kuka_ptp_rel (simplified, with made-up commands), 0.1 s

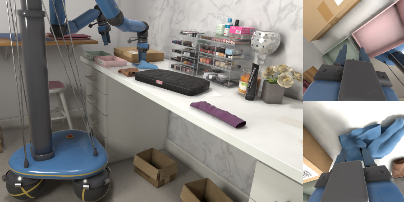R joints -30 37 48 -2 -87 39, 567 52 782, -1 -4 -100, -16 -99 4, 50. L joints 12 -9 129 3 -105 -56, 406 273 880, 26 0 -97, -68 -71 -18, 40. Torso joints 672. Base. Camera -353 -1533 1126, 51 80 -32, 85 -52 6

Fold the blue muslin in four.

R: PTP_REL {A1 0.48, A2 -0.86, A3 1.45, A4 1.68, A5 0.81, A6 -0.63}
